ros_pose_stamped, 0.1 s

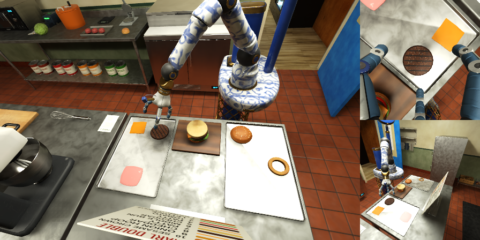R 398 -428 124, 27 -35 -90, -95 -26 -19, 126, tips 0 -71 147, 61 36 147, -62 35 147. Base. Camera 924 -136 755, -62 -20 -75, -19 98 -10
pose: {position: {x: 0.3980, y: -0.4283, z: 0.1242}, orientation: {x: 0.762, y: -0.606, z: 0.221, w: 0.052}}
gripper: {position: 0.1259}
thumb: {thumb_x: 0.0000, thumb_y: -0.0709, thumb_z: 0.1469}
index: {index_x: 0.0612, index_y: 0.0355, index_z: 0.1471}
middle: {middle_x: -0.0616, middle_y: 0.0354, middle_z: 0.1472}
base: {forward: 0.0000, left: 0.0000, turn_left: 0.000}

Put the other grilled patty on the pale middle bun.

pose: {position: {x: 0.3981, y: -0.4284, z: 0.0881}, orientation: {x: 0.761, y: -0.606, z: 0.225, w: 0.051}}
gripper: {position: 0.1269}
thumb: {thumb_x: 0.0000, thumb_y: -0.0713, thumb_z: 0.1468}
index: {index_x: 0.0617, index_y: 0.0359, index_z: 0.1470}
middle: {middle_x: -0.0622, middle_y: 0.0358, middle_z: 0.1471}
